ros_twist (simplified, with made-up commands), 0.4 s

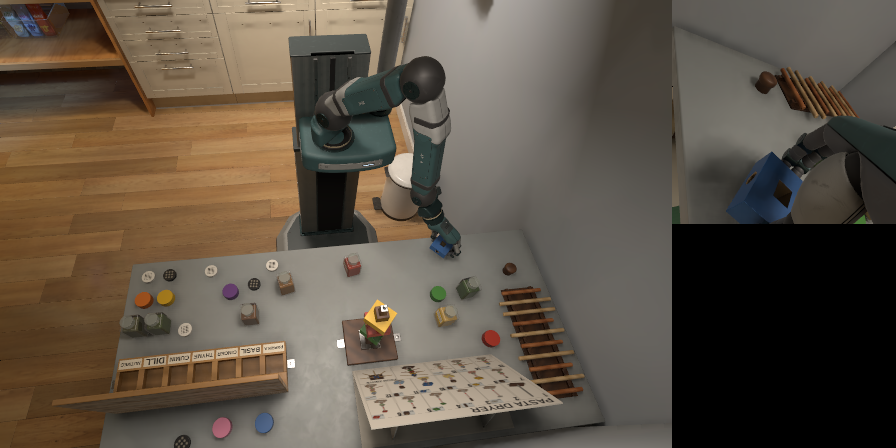R 389 339 51, 1 6 -100, 75 65 5, 51, tips 15 13 124, 21 79 125, 4 79 125. Base. Camera 896 -115 1115, -50 9 -86, 11 99 3

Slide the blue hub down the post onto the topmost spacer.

twist: {linear: {x: 0.066, y: -0.113, z: 0.136}, angular: {x: 0.00, y: 0.00, z: -0.26}}
gripper: {position: 0.037}
thumb: {thumb_x: 0.000, thumb_y: 0.000, thumb_z: 0.000}
index: {index_x: 0.000, index_y: 0.000, index_z: 0.000}
middle: {middle_x: 0.000, middle_y: 0.000, middle_z: 0.000}
cmd_vel: {linear: {x: 0.000, y: 0.000}, angular: {z: 0.000}}
